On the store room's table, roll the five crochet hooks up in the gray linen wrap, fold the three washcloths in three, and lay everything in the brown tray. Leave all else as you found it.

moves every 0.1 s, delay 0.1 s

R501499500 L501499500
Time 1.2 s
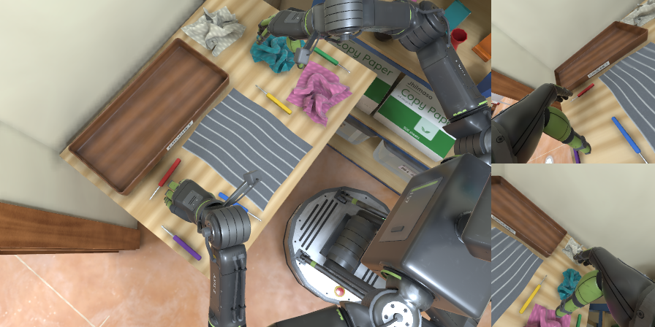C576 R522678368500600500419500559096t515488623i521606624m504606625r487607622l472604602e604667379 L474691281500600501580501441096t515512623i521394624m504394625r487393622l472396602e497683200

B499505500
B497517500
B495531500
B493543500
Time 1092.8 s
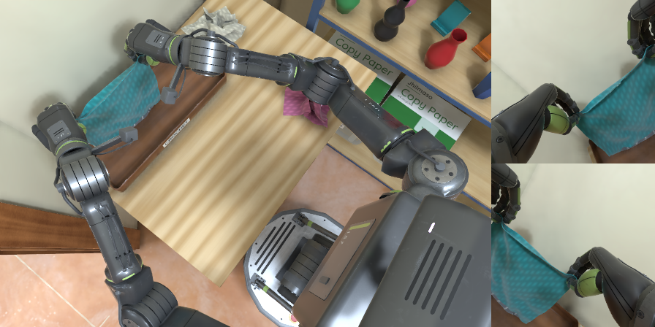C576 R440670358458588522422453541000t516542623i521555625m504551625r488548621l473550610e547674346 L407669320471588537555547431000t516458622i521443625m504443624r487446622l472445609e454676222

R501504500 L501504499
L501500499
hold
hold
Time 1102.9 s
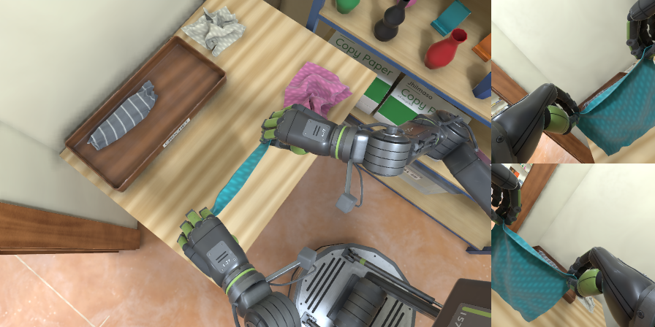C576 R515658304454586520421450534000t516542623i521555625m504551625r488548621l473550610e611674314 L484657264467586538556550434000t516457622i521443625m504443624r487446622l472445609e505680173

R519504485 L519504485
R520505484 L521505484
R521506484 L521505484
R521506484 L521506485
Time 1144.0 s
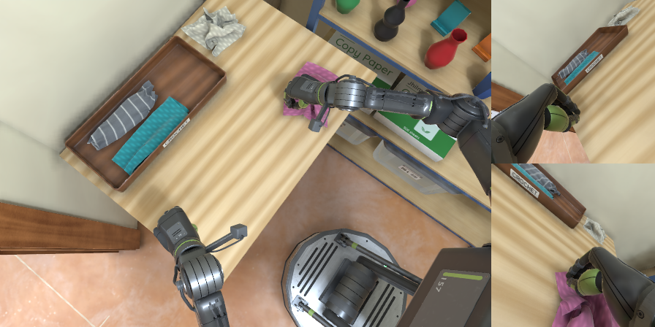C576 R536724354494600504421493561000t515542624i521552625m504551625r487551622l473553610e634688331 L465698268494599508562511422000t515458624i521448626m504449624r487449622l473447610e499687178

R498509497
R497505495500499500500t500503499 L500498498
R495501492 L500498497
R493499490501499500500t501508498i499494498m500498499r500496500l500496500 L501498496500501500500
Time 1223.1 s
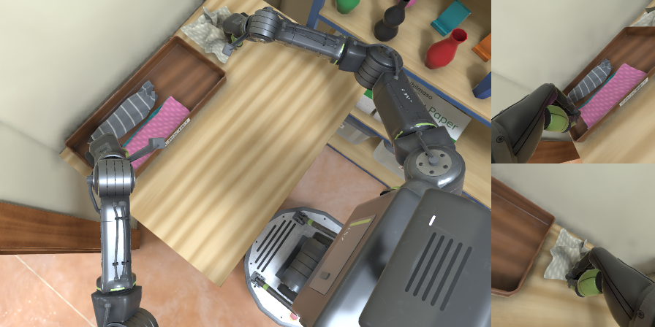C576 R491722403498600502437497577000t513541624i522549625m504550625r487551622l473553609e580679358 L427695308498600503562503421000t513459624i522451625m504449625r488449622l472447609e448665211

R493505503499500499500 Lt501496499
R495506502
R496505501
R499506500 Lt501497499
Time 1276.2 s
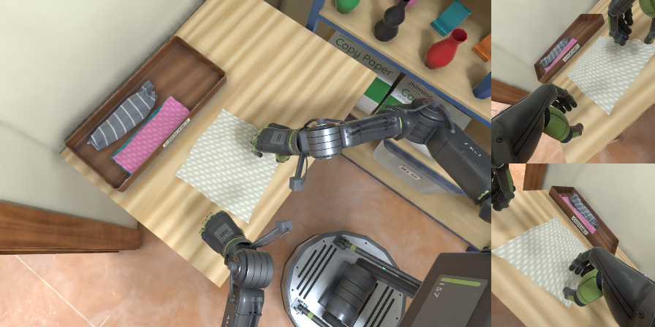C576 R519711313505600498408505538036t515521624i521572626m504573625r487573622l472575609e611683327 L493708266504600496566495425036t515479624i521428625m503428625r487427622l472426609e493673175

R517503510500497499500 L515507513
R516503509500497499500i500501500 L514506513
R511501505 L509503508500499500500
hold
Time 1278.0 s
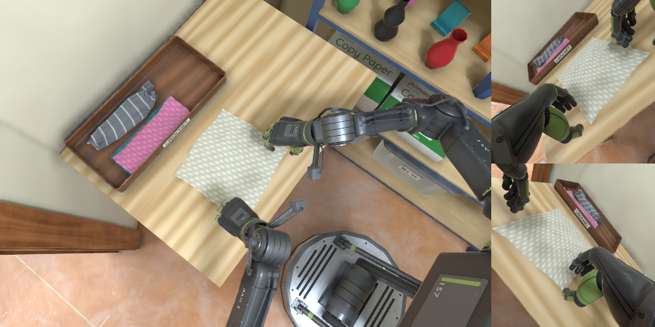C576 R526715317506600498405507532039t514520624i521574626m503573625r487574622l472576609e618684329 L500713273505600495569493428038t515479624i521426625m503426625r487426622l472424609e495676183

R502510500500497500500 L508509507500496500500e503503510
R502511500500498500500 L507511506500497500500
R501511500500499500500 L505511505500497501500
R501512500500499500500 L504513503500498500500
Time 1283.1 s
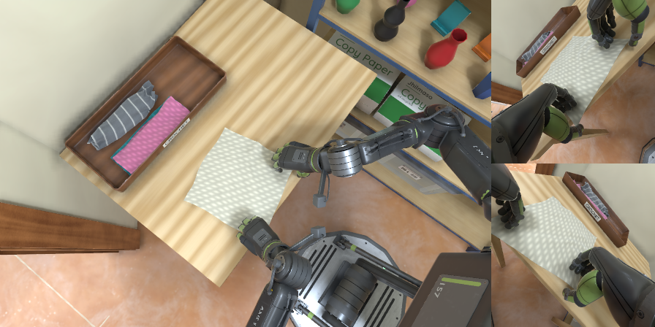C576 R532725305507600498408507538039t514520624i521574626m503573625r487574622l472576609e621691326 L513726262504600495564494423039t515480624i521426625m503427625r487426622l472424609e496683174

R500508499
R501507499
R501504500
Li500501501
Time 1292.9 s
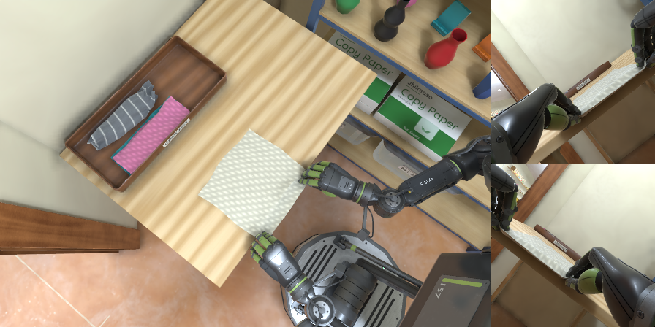C576 R543726299436572528435430529000t515540625i522552626m504549627r487547622l472549609e659704312 L514725261455571554546570445000t514461626i523452625m505451625r487453622l472451609e507699155

R497486501500500499500e494495508 L498486501499500499500
R497484501500500499500e493494509 L497484502499500499500
R497483502499500498500 L497482502499500499500
R497481502 L497480502499500499500
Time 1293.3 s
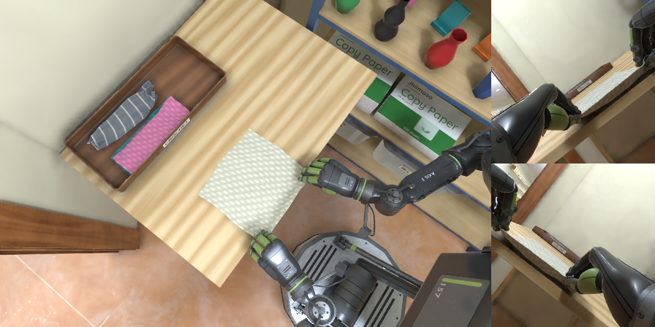C576 R542721299437573528434431529000t515540625i522552626m504549627r487547622l472549609e657703314 L513721261456573552547569444000t514461626i523451625m505451625r487453622l472451609e506698156

R496480503499500498500 L496480503498500499500
R495479503 L495479504498500498500
R494478504499500498500 L494478505498500498500e490487508
R493477505499500497500 L493477505498500498500e490485508
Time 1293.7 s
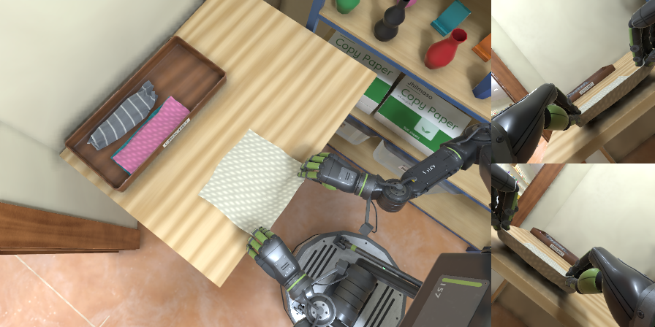C576 R540713301439575527432434531000t515540625i522552626m504549627r487547622l472549609e653700318 L511712263458575551548566443000t514461626i523451625m505451625r487453622l472451609e503694158

R492476507499500497500 L492477505498500498500e490485508
R491476507499500497500 L491477506498500498500
R490476507499500497500 L490477507497500498500
R490476507499500497500 L490475507
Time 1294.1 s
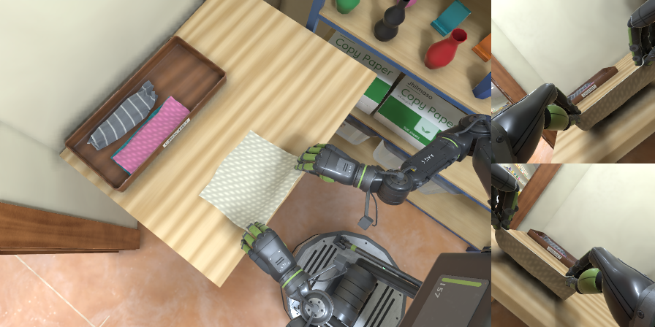C576 R536703304443578525428438532000t515540625i522552626m504549627r487547622l472549609e645695324 L507702266460578548550562440000t514461626i523451625m505451625r487453622l472451609e498687162

R491476507499500498500 L490475507498500498500m500505498
R491475507499500498500e482486509 L489475507498500498500
R490475507499500498500e481485509 L489475507498500498500
R489474507499500498500 L489476507498500499500
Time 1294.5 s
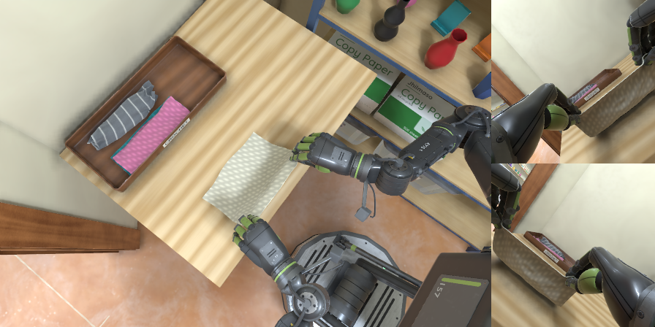C576 R532694307446581524426441533000t515540625i522552626m504549627r487547622l472549609e639692326 L503693269462581546552559438000t514461626i523451625m504451625r487453622l472451609e496682165

R490475508499500498500 L489476507498500499500
R490475508499500498500 L489476507498500499500e494482509
R489476508499500498500 L489476507499500499500i497510496e495482508
R489476508 L489476508499500499500e496484509
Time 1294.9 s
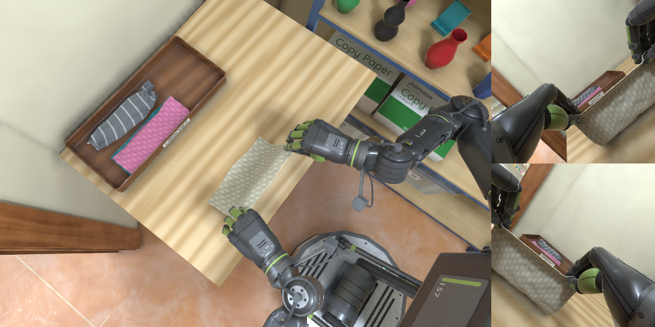C576 R527684310448583523424444534000t515540625i522552626m504549627r487547622l472549609e632686330 L498683272464583543553556436000t514461626i523451625m504451625r487453622l472451609e493674169

R490476508500500499500 L490477508499500499500e496484508
R491478507500500498500 L490477507499500499500e497485508
R491478507 L490477506499500499500
R491478506499500499500 L491478505499500499500
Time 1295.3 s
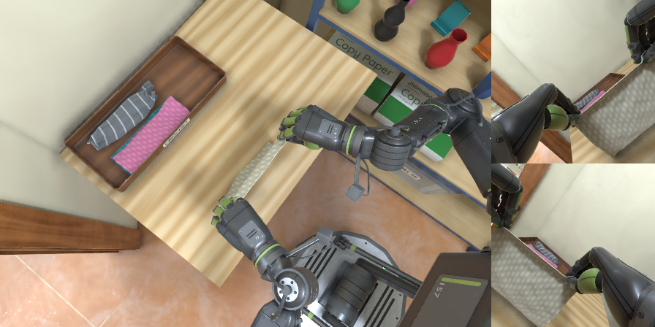C576 R523675314451584522423446534000t515540625i522553626m504549627r487547622l472549609e625681331 L493674276465584541554554435000t513461626i521450625m504452625r487453622l472451609e491668173

R492479506499500499500 L492479505499500499500
R493479505500500499500 L492480505
R494480505500500499500 L493481505499500500500
R494481505500500499500 L493482504
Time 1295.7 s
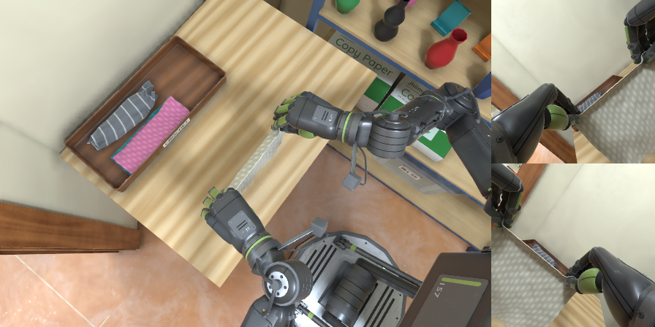C576 R518665317452585521422448534000t515540625i522553626m504549627r487547622l472549609e617675332 L489664279467585540555552435000t513461626i521450625m504452625r487453622l472451609e490661177

R495483504500500499500 L494483503499500499500
R495485503 L495484503
R496486503 L496485502
R497487503500500499500 L496487502
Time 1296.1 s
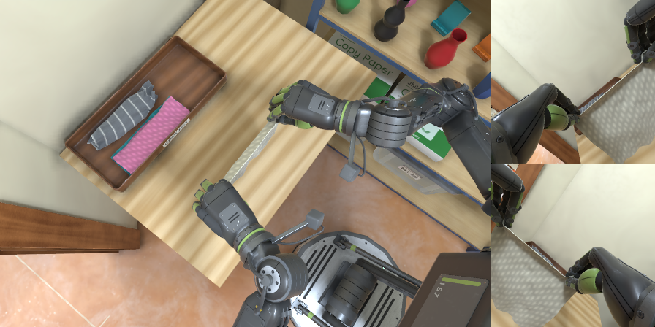C576 R516660319454586521421449535000t515540625i522553626m504549627r487547622l472549609e614672332 L487659281468586539555550434000t513460626i521450625m504452625r487453622l472451609e490658179

R498489502 L497490501
R499493501 L499494500
L500497499
hold
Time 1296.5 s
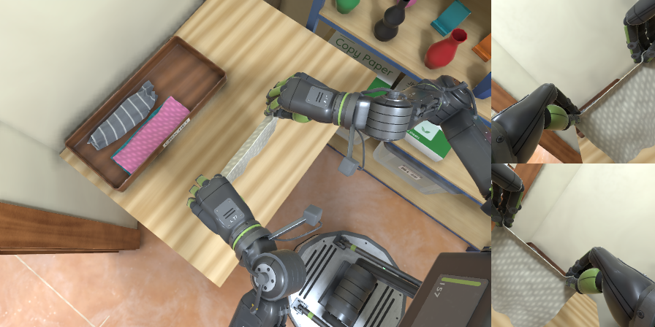C576 R514656320454587520421450535000t515540625i522553626m504549627r487547622l472549609e612669332 L485655282468586539555550434000t513460626i521450625m504452625r487453622l472451609e490656180

hold
hold
hold
hold
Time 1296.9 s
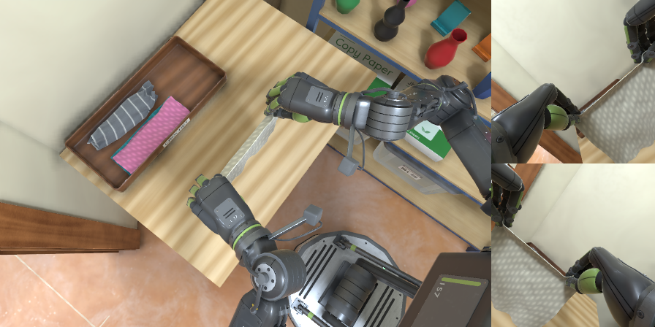C576 R514656320454587520421450535000t515540625i522553626m504549627r487547622l472549609e612669332 L485655282468586539555551434000t513460626i521450625m504452625r487453622l472451609e490656180

hold
hold
hold
R501498499
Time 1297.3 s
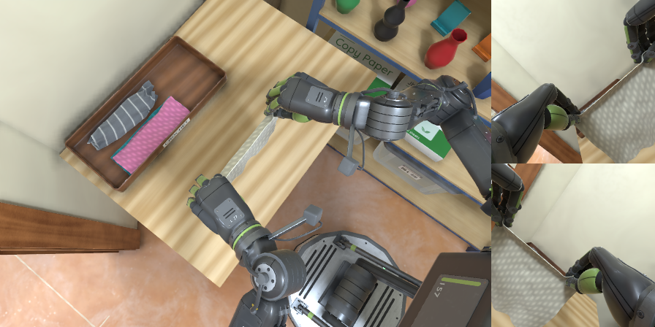C576 R514656320454587521421450535000t515540625i522553626m504549627r487547622l472549609e612669332 L485655282468586539555551434000t513460626i521450625m504452625r487453622l472451609e490656180

hold
hold
hold
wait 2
B503500500
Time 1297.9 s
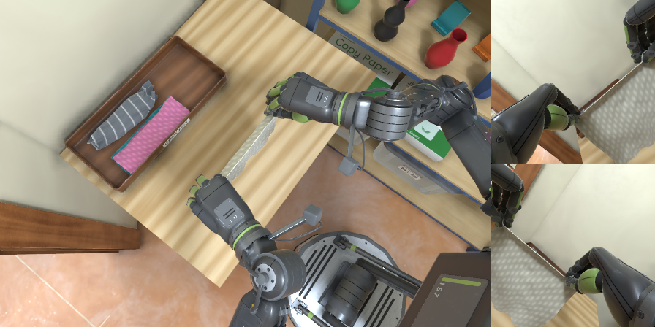C576 R514656320454587521421450535000t515540625i522553626m504549627r487547622l472549609e612669332 L485655282468586539555551434000t513460626i521450625m504452625r487453622l472451609e490656180

B511501500
B522503500
L497501501499500499500 B533504500
B542504500
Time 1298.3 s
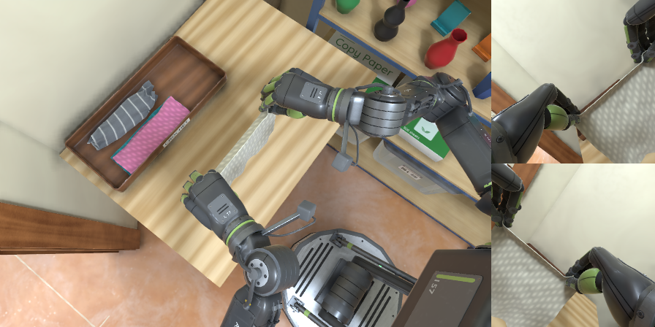C576 R510655323454586521421449535000t515540625i522553626m504549627r487547622l472549609e607669335 L481654285467586539555551434000t513460626i521450625m504452625r487453622l472451609e486656182

B549505500
B552506500
B552506500
R502498498 B550505501
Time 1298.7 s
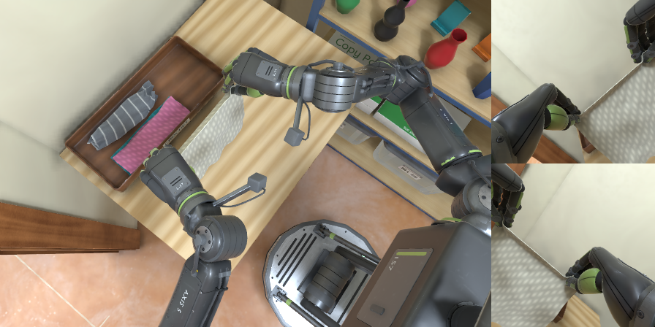C576 R490656334454587520421450535000t515540625i522553626m504549627r487547622l472549609e590669345 L461655296468587538556550433000t513460626i521450625m504451625r487453622l472451609e469656193

L503497497 B547505501
B540504500
B531503500
B521502500
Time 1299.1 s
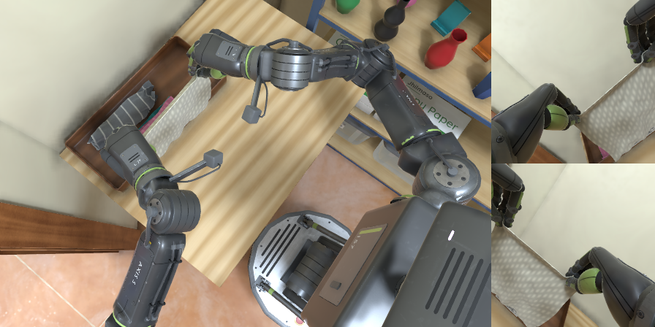C576 R474656343455587520421450535000t515540625i522553626m504549627r487547622l472549609e573669355 L445655306468587538556550434000t513460626i521450625m504451625r487453622l472451609e452656202

B510501500
hold
hold
hold
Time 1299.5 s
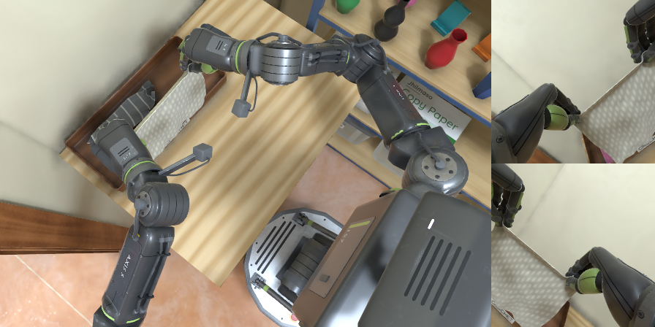C576 R471655345454586521421450535000t515540625i522553626m504549627r487547622l472549609e568669358 L442654307468587538556550434000t513460626i521450625m504451625r487453622l472451609e447656205

hold
hold
hold
hold
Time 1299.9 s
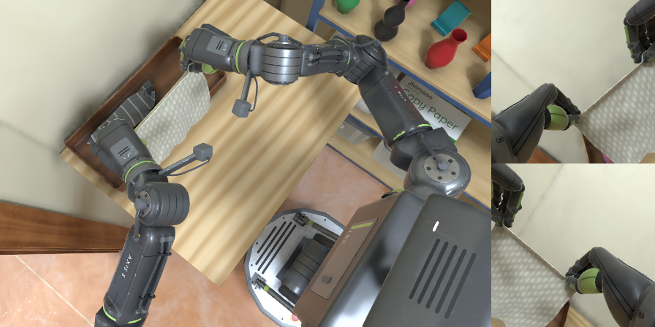C576 R471656345454587520421450535000t515540625i522553626m504549627r487547622l472549609e568669358 L442655307468587538556550434000t513460626i521450625m504451625r487453622l472451609e447656205

hold
hold
hold
hold
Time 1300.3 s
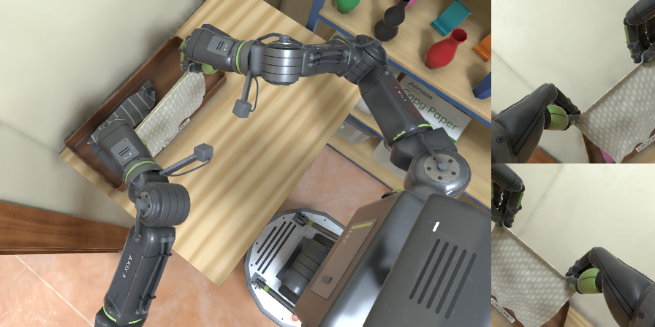C576 R471656345454587520421450535000t515540625i522553626m504549627r487547622l472549609e568669358 L442655307468587538556550434000t513460626i521450625m504451625r487453622l472451609e447656205

hold
L501499499
hold
R501499499
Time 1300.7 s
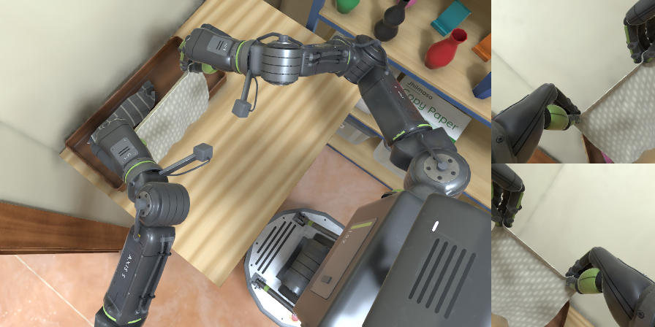C576 R471656345454587520421450535000t515540625i522553626m504549627r487547622l472549609e568669358 L442655307468587538556550434000t513460626i521450625m504451625r487453622l472451609e447656205

hold
hold
R500499499 L500499499
R498498499 L498499499
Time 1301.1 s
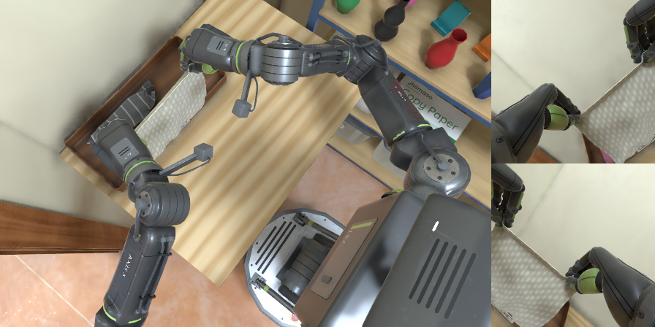C576 R471656345454587520421450535000t515540625i522553626m504549627r487547622l472549609e568669358 L442655307468587538556550434000t513460626i521450625m504451625r487453622l472451609e447656205

R496498498500501500500 L495499498
R494498498 L492499498500501500500
R492498498500501500500 L491498498
R491498498500502500500 L490498498
